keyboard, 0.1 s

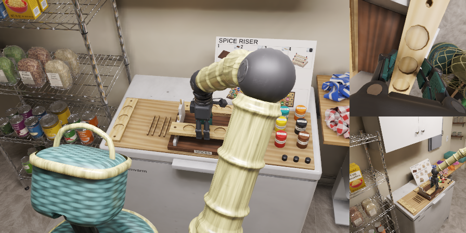R 34 967 948, 0 100 0, -22 0 -98, 57. Camera 1077, -6 68 73, 100 8 0

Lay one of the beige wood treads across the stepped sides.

> f2 x7
